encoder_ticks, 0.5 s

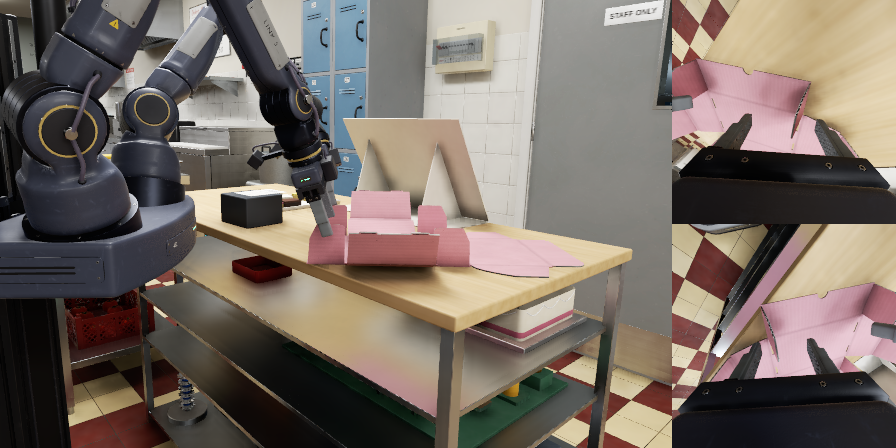R joints -36 40 -13 118 -31 11 61, 434 -5 921, 31 22 -92, 9 96 26, 65. L joints 24 29 21 118 -33 21 17, 452 190 921, 27 -28 -92, 9 96 -26, 91. Torso joints 549. Base. Camera 400 -917 1103, 5 98 -20, 100 -5 1
1633,2502,1901,3386,1699,2176,2746,65,2317,2377,2285,3392,1678,2292,2239,91,549,0,0,2048

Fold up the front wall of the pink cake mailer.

1500,2511,1870,3285,1813,2451,2971,65,2203,2399,2239,3234,1636,2446,2278,109,550,0,0,2048
